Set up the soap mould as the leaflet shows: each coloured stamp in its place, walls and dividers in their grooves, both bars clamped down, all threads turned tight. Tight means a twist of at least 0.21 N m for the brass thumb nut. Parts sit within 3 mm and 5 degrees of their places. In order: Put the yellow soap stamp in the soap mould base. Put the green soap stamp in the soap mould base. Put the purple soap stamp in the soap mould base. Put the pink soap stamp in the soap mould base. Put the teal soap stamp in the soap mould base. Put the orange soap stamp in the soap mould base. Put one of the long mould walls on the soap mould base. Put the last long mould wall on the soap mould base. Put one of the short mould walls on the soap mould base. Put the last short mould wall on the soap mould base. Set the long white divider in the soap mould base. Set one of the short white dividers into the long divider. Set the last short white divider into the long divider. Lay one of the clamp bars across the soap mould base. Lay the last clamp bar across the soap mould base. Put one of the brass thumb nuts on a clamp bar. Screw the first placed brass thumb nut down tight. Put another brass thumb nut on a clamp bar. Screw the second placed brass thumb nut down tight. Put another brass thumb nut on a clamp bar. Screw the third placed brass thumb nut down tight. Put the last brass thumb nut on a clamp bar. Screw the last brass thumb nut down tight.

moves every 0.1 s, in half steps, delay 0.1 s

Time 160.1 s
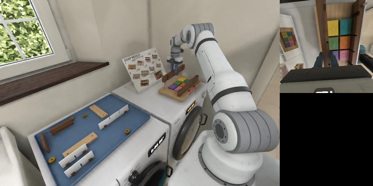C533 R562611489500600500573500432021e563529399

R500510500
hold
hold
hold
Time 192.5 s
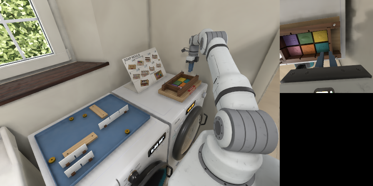C533 R594610491500600500573500569016e580535400

R402502434498528499500
R402506434500528500500
R403504432500530500500
R402504434499530502500
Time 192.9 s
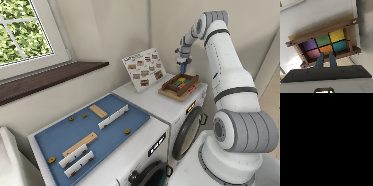C533 R575610478500600501584499554016e569517391

R401504435499528502500
R402504434499528502500
R403504432498530499500
R402504434498530499500
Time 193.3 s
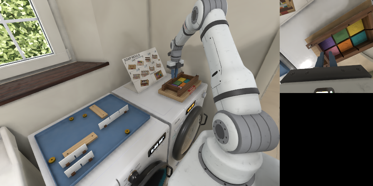C533 R555611465500600500594500535016e560507383

R401504435500528500500
R403504435499528502500
R403504435499528502500
R403504435500530500500
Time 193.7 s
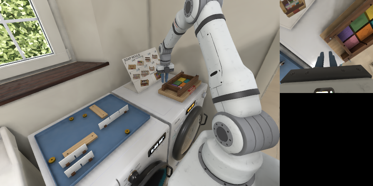C533 R535612452500600500599500515016e551501376

R402506434500530500500
R402504434500528500500
R402504434499528502500
R402504436499530502500
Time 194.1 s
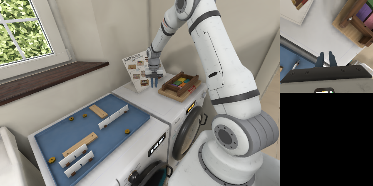C533 R515613439500600500600500495016e541498369

R403506435500530500500
R403504435500528500500
R402504434500528500500
R402504434500530500500
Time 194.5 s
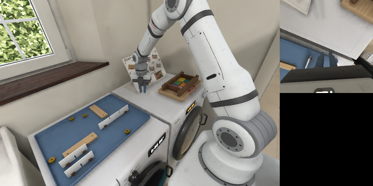C533 R495614426500600500597500474016e532497363

R401506435500530500500
R402506436499528502500
R403506435499528502500
R403506435500528500500
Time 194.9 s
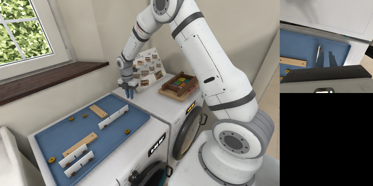C533 R474615412500600500589500455016e522498358

R403506435500528500500
R408510439500528500500
R426520451499524502500
R445532463500516503500
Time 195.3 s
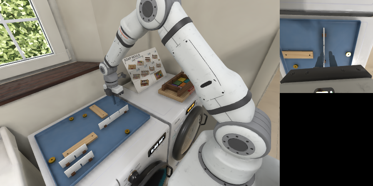C533 R455616399501600500579499438016e512502352

R469540481500508503500
R488540493
R500528500
R502510501500500500500
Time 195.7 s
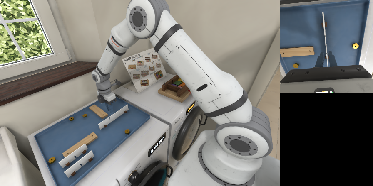C533 R447624395500600500574500432016e505506352

hold
hold
hold
R501516498
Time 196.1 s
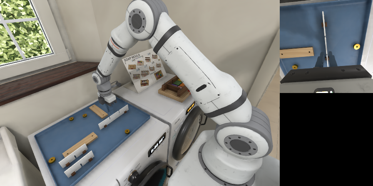C533 R447625395500600500574500432016e505507352

R501530498
R501542498
R500540500
R501536498
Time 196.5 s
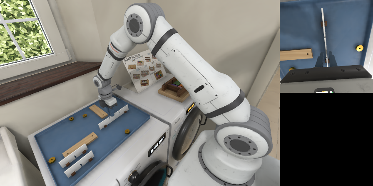C533 R447631395500600500574500432016e503509354

R500526500
R500514500
hold
hold
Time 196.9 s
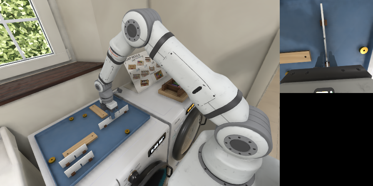C533 R447636395500600500574500432016e501512355

R500500500500500500484
hold
hold
hold
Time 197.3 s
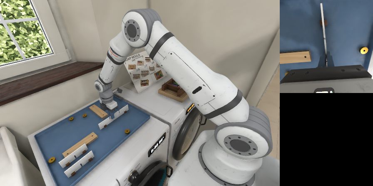C533 R447636395500600500574500432004e501513355

hold
hold
R500478500
R500458500
R502438501
